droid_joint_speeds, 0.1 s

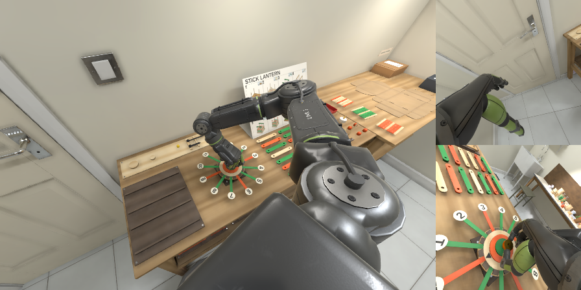R joints 81 56 -106 98 94 -102 -159, 343 -351 48, -1 0 -100, -92 -39 1, 11, tips 17 29 106, 18 64 108, 6 44 65, -10 42 57, -22 41 52. L joints -25 74 70 113 86 -99 8, 325 493 344, 0 0 -100, -100 0 0, 96, tips 15 12 123, 21 -106 124, 4 -106 125, -13 -107 122, -28 -104 102. Torso joints 445. Base. Head -41 48. Camera 81 -51 606, 50 -44 -74, -66 -75 0

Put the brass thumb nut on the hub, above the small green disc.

[-0.02, -0.02, 0.00, -0.04, -0.01, 0.02, -0.02, 1.00, 0.000, 0.000, 0.000, 0.000, 0.000, 0.000, 0.000, 0.000, 0.000, 0.000, 0.000, 0.000, 0.000, 0.000, 0.000, 0.00, 0.00, 0.00, 0.00, 0.00, 0.00, 0.00, 0.00, 0.000, 0.000, 0.000, 0.000, 0.000, 0.000, 0.000, 0.000, 0.000, 0.000, 0.000, 0.000, 0.000, 0.000, 0.000, 0.000, 0.000, 0.000, 0.00, 0.00, 0.00]
